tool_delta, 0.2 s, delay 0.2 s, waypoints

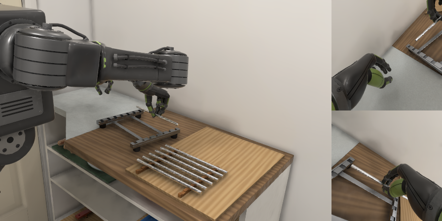R -19 452 1109, 6 100 4, 75 -7 66, 4, tips 15 37 124, 24 56 125, 6 56 125, -10 43 56, -22 42 51. L -249 428 1279, 9 99 5, -84 10 -53, 14, tips 15 -32 125, 24 -61 126, 6 -61 126, -10 -40 66, -22 -39 60. Base. Camera 524, 1 37 93, 100 -4 0

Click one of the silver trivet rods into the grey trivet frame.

R531521521499500500496t501513496i499493498m499494497r500499501l501499500 L500500500501499500501t500500500i500500499m500500499r500500500l500500500 B501500500
